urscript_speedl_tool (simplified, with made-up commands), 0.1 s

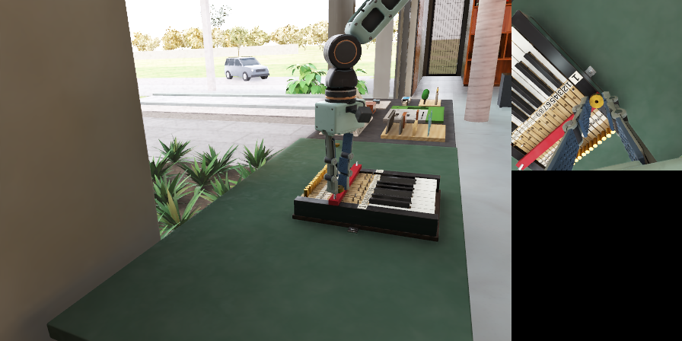R 170 309 796, -1 100 0, -80 0 -60, 24. Base. Camera 405, -2 32 95, 100 5 0

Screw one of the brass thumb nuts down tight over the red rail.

speedl(in_tool([-0.018, -0.003, 0.010, 0.00, 0.00, 0.00]), a=5)
rq_move(255)
set_base([0.000, 0.000, 0.00])
